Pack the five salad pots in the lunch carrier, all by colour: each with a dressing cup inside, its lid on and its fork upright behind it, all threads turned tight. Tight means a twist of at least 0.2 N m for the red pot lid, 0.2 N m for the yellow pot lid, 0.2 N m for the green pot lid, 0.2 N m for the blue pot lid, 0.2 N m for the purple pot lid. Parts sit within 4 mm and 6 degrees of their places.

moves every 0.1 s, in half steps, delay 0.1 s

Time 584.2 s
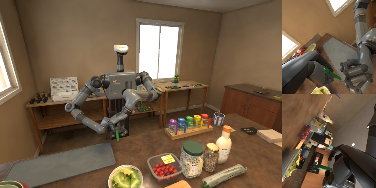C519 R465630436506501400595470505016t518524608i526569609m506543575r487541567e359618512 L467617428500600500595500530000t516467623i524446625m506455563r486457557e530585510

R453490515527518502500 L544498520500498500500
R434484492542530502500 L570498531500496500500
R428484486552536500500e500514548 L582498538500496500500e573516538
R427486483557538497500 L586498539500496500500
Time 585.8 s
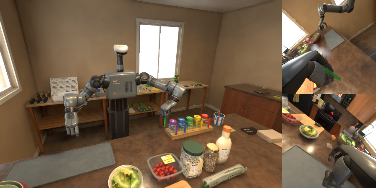C519 R404623428501600501534500406016t518524608i526569609m506543575r487541567e360622518 L549615469502600499588499548000t516467623i524446625m506455563r486457557e576589561

L622498556501490498500
L618498555501490498500
L618498555501492498500
L620500555501492498500
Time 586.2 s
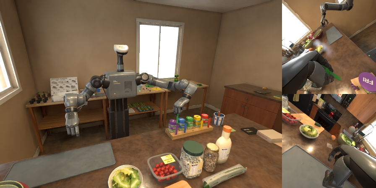C519 R404623428500600501534500406016t518524608i526569609m506543575r487541567e360622518 L575615481503600499584498554000t516467623i524446625m506455563r486457557e579585575

L618502555501492498500e506478528
L616504554501492498500e504480521
L603520549500494500500e502490512
L585546541501494498500e500502504
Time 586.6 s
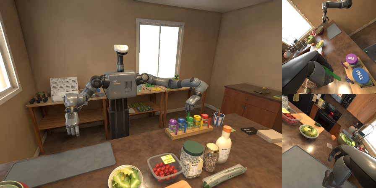C519 R404623428500600500534500406016t518524608i526569609m506543575r487541567e360622518 L602616495503600498581498559000t516467623i524446625m506455563r486457557e580581582

R500500500 L564574528501494498500
L544598518501494498500
L524600510
L511582505t506483495
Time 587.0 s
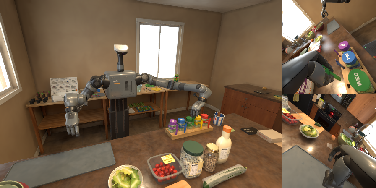C519 R404623428500600500534500406016t518524608i526569609m506543575r487541567e360621518 L613635500503600499578498562000t516467623i524446625m506455563r486457557e579587582

L502550501
L497520501
hold
hold
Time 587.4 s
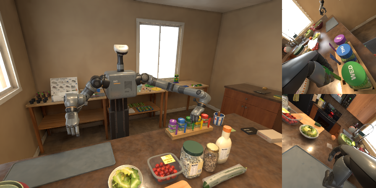C519 R404623428500600500534500406016t518524608i526569609m506543575r487541567e360621518 L613641500504600499578497562000t517467624i524446625m506455563r486457557e578589581

hold
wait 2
L498500499
hold
hold
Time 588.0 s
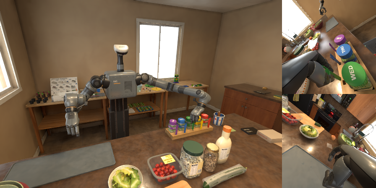C519 R404623428500600500534500406016t518524608i526569609m506543575r487541567e360621518 L613641500504600499578497562000t517467624i524446625m506455563r486457557e578589581

L500500500502500501500
L506506507506500500500
L511512511511500500500
L511518511510500502500
